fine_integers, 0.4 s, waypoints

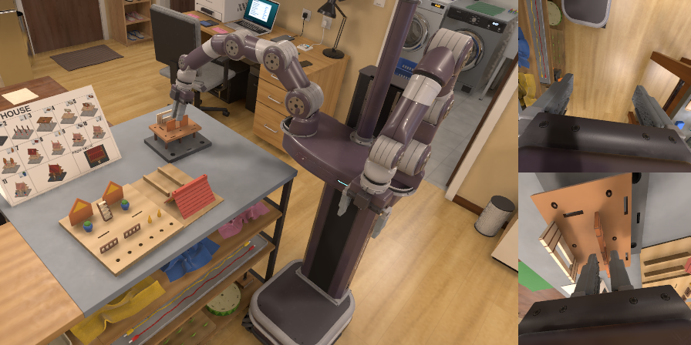R 198 -692 139, 27 -1 -96, 4 100 0, 20. L 302 203 298, 0 0 -100, 0 100 0, 94. Base. Camera 1065 445 1013, -62 -48 -63, -68 73 11
19842,-69239,13929,641,28671,-35,2025,30167,20300,29804,13,31367,-63,9400,0,0,0

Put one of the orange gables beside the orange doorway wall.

24037,-66983,17347,386,28756,31,2025,30136,20309,29812,14,31374,-71,9400,-7,-2,-1
